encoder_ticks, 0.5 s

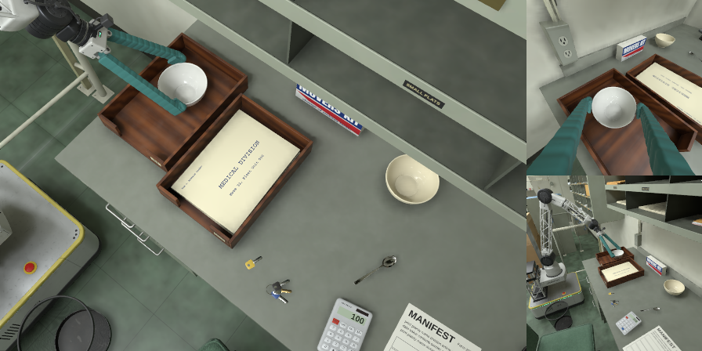R joints 16 14 120 -62 22 86, 824 -365 80, 42 -47 -78, -75 -66 0, 148. Torso joints 117. Camera 358 -1040 1279, 30 22 -93, 61 -79 1
2232,2206,3418,1346,2304,3025,148,117

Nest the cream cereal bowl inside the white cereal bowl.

2233,2207,3417,1353,2303,3018,168,117
